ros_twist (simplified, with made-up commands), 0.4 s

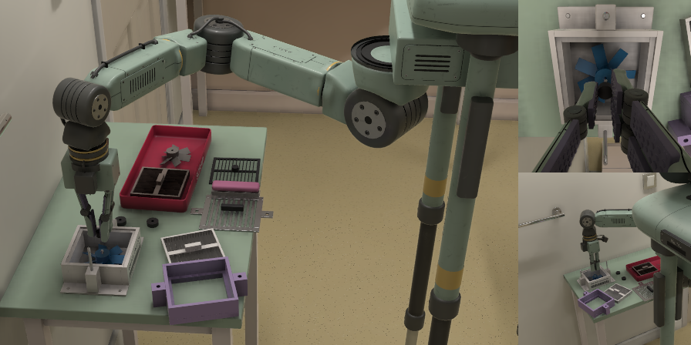R 713 139 818, 0 -1 -100, -100 -1 0, 12. Base. Camera 328 1284 1690, 8 -84 -54, -100 -9 0

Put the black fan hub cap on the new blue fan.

twist: {linear: {x: -0.001, y: 0.004, z: -0.044}, angular: {x: 0.00, y: 0.00, z: 0.00}}
gripper: {position: 0.000}
cmd_vel: {linear: {x: 0.000, y: 0.000}, angular: {z: 0.000}}
